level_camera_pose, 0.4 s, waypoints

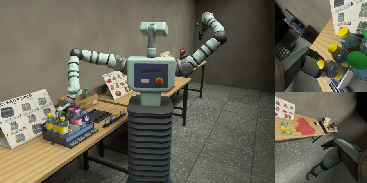R 531 147 1913, 0 100 0, 7 0 100, 81, tips 13 -10 103, 18 89 104, 3 90 105. L -479 601 1310, -1 100 -2, 68 2 74, 24, tips 13 -19 105, 18 -56 105, 3 -55 106. Base. Camera 759, 0 30 95, 100 0 0
R633537728500600500507500600081t500500500i500500500m500500500 L380650577499600498568502574024t500500500i500500500m500500500 B500500500

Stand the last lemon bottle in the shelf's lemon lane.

L380645577499600498568502574047t500512499i499486499m500486499
